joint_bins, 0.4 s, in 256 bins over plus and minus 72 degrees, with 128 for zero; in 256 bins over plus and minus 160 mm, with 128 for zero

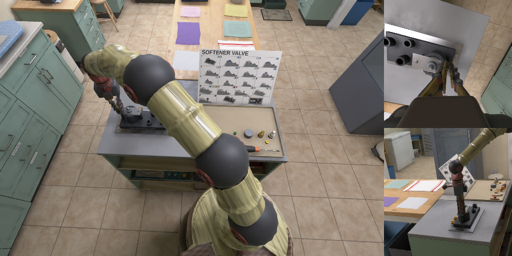R joints -27 38 20 62 0 60 -148, 683 336 122, -1 0 -100, 8 100 -1, 7. Torso joints 266. Camera 45 175 861, 49 -17 -86, -32 -95 1

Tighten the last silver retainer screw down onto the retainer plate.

128 129 128 127 128 128 206 0 128
